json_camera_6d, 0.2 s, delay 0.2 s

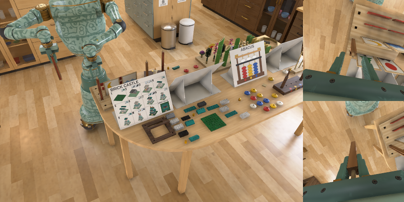R -682 -280 1567, 3 73 69, 97 -19 16, 20. L -392 -194 1576, 2 72 70, 88 -35 33, 45. Base. Camera 1209, -2 -72 -69
{"right": {"position": [-0.682, -0.280, 1.567], "rotation": [-0.248, -0.661, 0.708, 0.968, -0.190, 0.162], "gripper": 0.020}, "left": {"position": [-0.392, -0.194, 1.576], "rotation": [-0.481, -0.603, 0.636, 0.876, -0.350, 0.331], "gripper": 0.045}, "base": [0.000, 0.000, 0.000]}

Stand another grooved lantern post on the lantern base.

{"right": {"position": [-0.682, -0.280, 1.567], "rotation": [-0.248, -0.661, 0.708, 0.968, -0.190, 0.162], "gripper": 0.000}, "left": {"position": [-0.387, -0.153, 1.605], "rotation": [-0.482, -0.599, 0.640, 0.876, -0.346, 0.336], "gripper": 0.045}, "base": [0.000, 0.000, 0.000]}
